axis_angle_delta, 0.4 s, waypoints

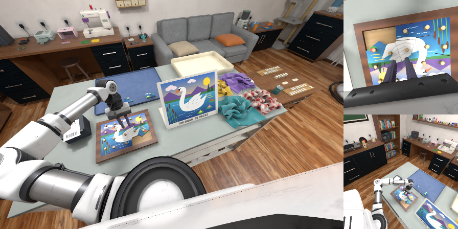R 626 164 70, -29 -7 -95, -24 97 1, 23. Base. Camera 243 -16 613, 59 -13 -80, -21 -98 0

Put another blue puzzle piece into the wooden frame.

position: 10.7 -3.3 0.0; rotation: 0.10 -0.17 0.98 35.2; gripper: 2.3
base: 0.0 0.0 0.0
